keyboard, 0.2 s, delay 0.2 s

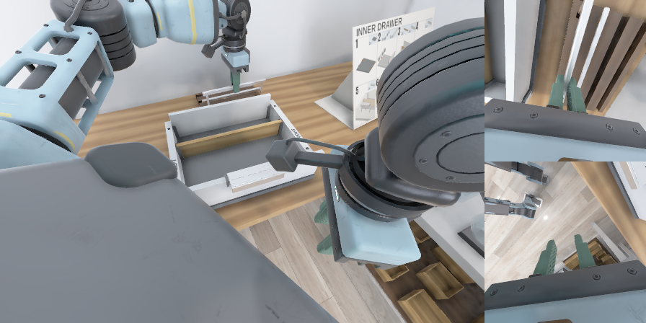R 118 271 87, 0 100 0, 15 0 99, 32. L -23 340 589, 1 100 0, -38 0 92, 8. Base. Head 41 52. Camera 440, 0 78 62, 100 0 0

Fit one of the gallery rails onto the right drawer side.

L> d5 r22 s1 q6 x8
